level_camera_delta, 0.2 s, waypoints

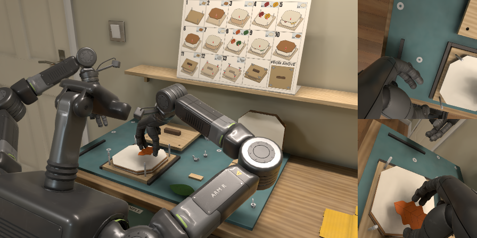R -100 488 920, 0 100 -1, -65 0 76, 48, tips 15 14 125, 24 76 126, 6 78 125, -10 40 65, -21 39 58. L -267 432 1033, 34 57 -75, 21 -82 -53, 37, tips 14 -21 124, 24 -73 125, 6 -73 125, -10 -41 66, -21 -39 59. Base. Camera 578, 0 39 92, 100 1 0

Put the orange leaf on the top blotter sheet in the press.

R456499535501473500498t500501500i500500499m500499499r501500501l501500501 L485497506491502489499t500500500i500500500m500500500r500500499l500500500 B500500500
